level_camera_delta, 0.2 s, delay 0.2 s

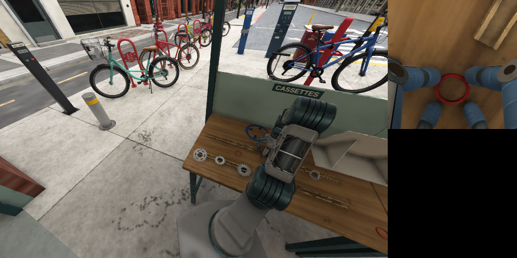R 461 702 487, 0 100 0, 65 0 76, 46, tips 0 -32 157, 33 0 157, 0 33 157, -32 0 157. Base. Head -12 45. Camera 719, 0 71 71, 100 0 0

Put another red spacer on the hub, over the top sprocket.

R500502500500500500488t500507500i494500500m500492500r507500500 B500500500
